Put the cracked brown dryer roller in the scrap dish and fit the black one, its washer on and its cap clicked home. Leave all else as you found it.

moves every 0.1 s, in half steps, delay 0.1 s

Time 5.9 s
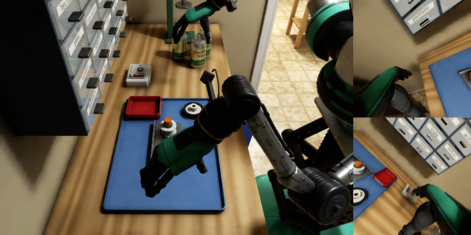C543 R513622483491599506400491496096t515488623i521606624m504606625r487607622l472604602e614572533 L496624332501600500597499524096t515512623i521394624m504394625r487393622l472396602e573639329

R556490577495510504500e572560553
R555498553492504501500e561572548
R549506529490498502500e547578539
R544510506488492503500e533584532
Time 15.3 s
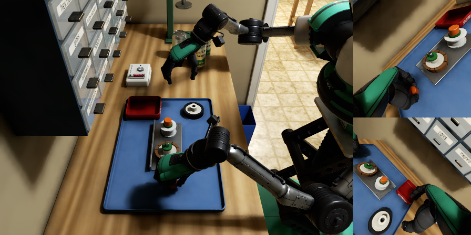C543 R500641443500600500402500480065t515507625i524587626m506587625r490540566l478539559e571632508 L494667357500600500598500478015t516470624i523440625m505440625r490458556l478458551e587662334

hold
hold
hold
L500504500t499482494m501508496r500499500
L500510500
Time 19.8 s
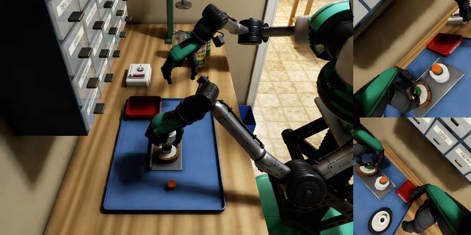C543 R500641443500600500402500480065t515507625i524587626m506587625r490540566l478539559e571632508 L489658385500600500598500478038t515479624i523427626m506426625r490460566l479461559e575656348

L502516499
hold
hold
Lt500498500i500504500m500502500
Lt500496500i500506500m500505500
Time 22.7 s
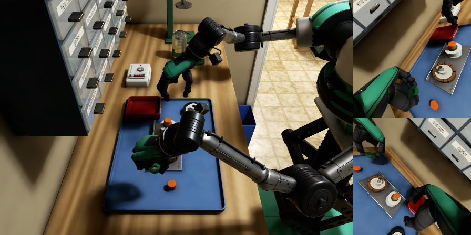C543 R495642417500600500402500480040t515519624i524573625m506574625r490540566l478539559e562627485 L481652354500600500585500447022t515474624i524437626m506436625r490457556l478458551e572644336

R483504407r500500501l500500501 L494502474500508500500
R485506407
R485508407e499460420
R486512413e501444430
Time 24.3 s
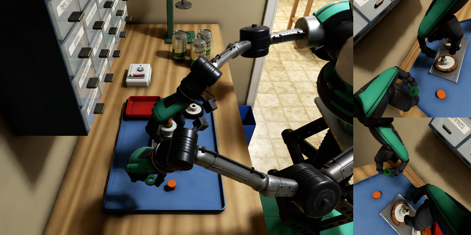C543 R489653385500600500402500480038t515521624i524573625m506573625r490540566l478539560e561616460 L480652350500600500582500443022t515474624i524437626m506436625r490457556l478458551e572642335

R500542500t500503500i500499500m500499500r500500499e498498505 Lt502488497m500504498
R500540500t500507499i499496500m500497500r500500498l500500498e499500503
R500530500t500497501i500501501m500500501r500500501l500500501e499500503
Ri500501500l500500501
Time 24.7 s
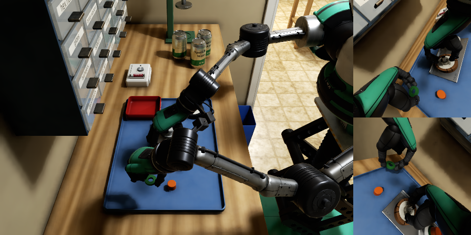C543 R489662385500600500402500480028t515527624i523570625m506571625r490540565l479539558e561616461 L480652350500600500582500443022t515474624i524437626m506436625r490457556l478458551e572642335

hold
R503498501t500498500
Rt500505500i500495500m500495500
Rt500505500i500495500
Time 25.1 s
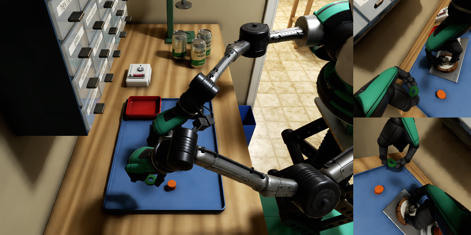C543 R489663385500600500402500480034t515523624i524571625m506571626r490540566l479539560e561616462 L480652350500600500582500443022t515474624i524437626m506436625r490457556l478458551e572643335

Ri500495500m500494500
Rt500504500i500495500m500494500
Rt500504500i500495500m500499500
Rt500499500i500495500
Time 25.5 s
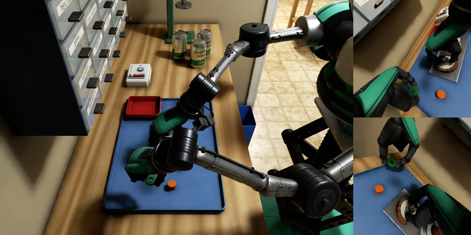C543 R489663385500600500402500480022t515528625i524564625m506565626r490540566l479539560e561616462 L480652350500600500582500443022t515474624i524437626m506436625r490457556l478458551e572643335

Ri500497500
Rt500508498i499497499m500494498r500500499l500500499
Rt501515496i499495498m500491497r500500497l500500497
Rt501513497l501500497
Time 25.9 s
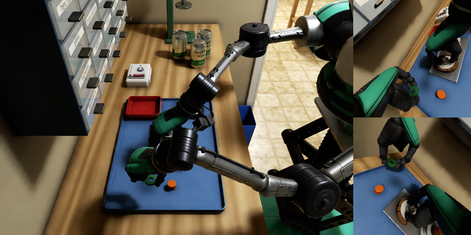C543 R489663385500600500402500480020t515529624i523562625m506565626r490540566l479539559e561616461 L480653350500600500582500443022t515474624i524437626m506436625r490457556l478458551e572643335

Rt501514496i499494498r500500497
R500498500m499492497r500500497l501501497 Li498509497m500503499
R500496500
R500482500r500500497l500500498
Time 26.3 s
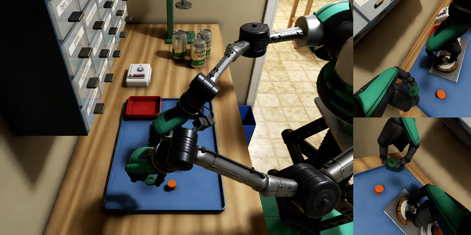C543 R489663385500600500402500480018t515530624i523561625m506564626r490540561l479540555e561616461 L480652350500600500582500443022t515474624i524437626m506436625r490457556l478458551e572643335

R500466500m500492497r500500497l500500498
R502456499
R502452499t501514496m500491497r500501498l500501498
R502450499t501516495i499493497m500490496e500468496
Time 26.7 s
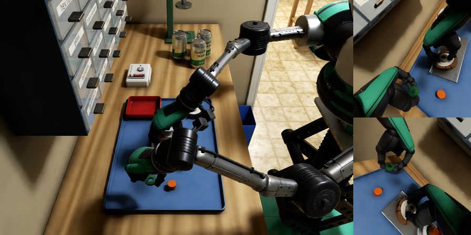C543 R489656385500600500402500480018t515530624i523561625m506564626r490540558l479540553e561612461 L480652350500600500582500443022t515474624i524437626m506436625r490457556l478458551e572643335

R500452504t501518494i499492497r500501498e502460499
R493452520502500499500t501519494m500489496r499501499l500501499e502466510
R486456540e497476525
R475474565r500501499e496492547
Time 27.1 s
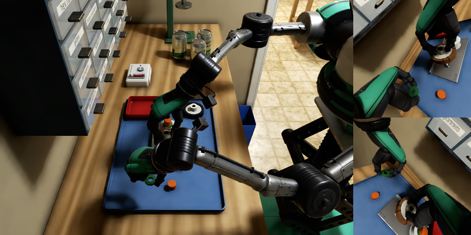C543 R488645388500600500402500480018t515530624i524561625m506564626r490541557l478541551e561605463 L480652350500600500582500443022t515474624i524437626m506436625r490457556l478458551e572643335

R466490585e493502561
R463498593e496504564
R465502593e499508561
R465500593e502506558
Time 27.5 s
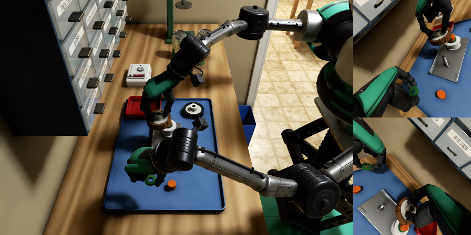C543 R481643406500600500402500481018t515530624i524561625m506564626r490542556l478542551e560606477 L480652350500600500582500443022t515474624i524437626m506436625r490457556l478458551e572642335

R465502593
R463502593
R464506591
R469524582
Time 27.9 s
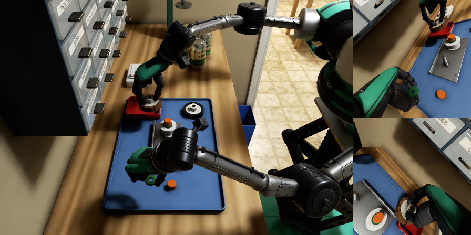C543 R473644426500600500402500480018t515530624i524561625m506564626r490542556l478542551e561608487 L480652350500600500582500443022t515474624i524437626m506436625r490457556l478458551e572642335

R474544569
R483552544
R492548518
R499528503
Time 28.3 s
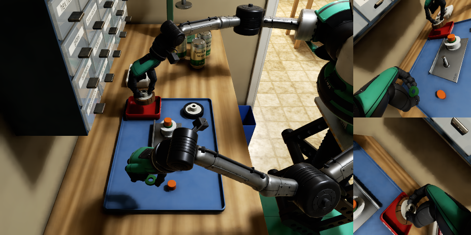C543 R468654439500600500402500480017t515530624i524561625m506564626r490542556l478542551e562614492 L480653350500600500582500443022t515474624i524437626m506436625r490457556l478458551e572642335

hold
hold
hold
R498516501
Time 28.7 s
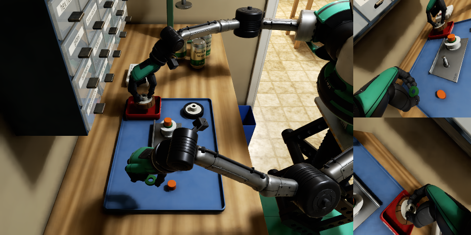C543 R468656439500600500402500480017t515530624i524561625m506564626r490542556l478542551e562614492 L480652350500600500582500443022t515474624i524437626m506436625r490457556l478458551e572642335

R496530500
R497532499
R499526498
R502522499
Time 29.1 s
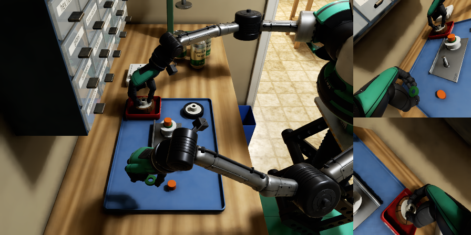C543 R468662439500600500402500480017t515530624i524561625m506564626r490542556l478542551e562617491 L480653350500600500582500443022t515474624i524437626m506436625r490457556l478458551e572642335

R502518499t500514496i499495499m500491497r500501500 Lt500488497i499508497m500502500
R502510499t500505499i500498500m500497499
Rt500499500i500501500m500501500r500499500
Rt500499500m500501500r500499500
